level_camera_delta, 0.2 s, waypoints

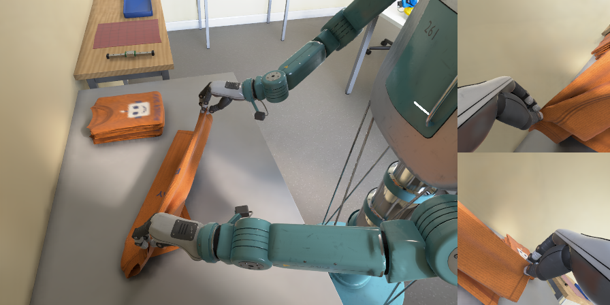R -70 532 702, -58 80 11, -79 -60 15, 0, tips 15 38 125, 22 50 126, 4 51 126. L -152 532 271, -58 81 11, 79 59 -16, 0, tips 16 -41 123, 18 -56 125, 4 -55 125. Base. Camera 652, 0 72 70, 100 0 0

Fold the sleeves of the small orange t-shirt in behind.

R501511500500500501500t503530487i496481491m501490495 L500510500500500501500t502479491i501517493m500507497
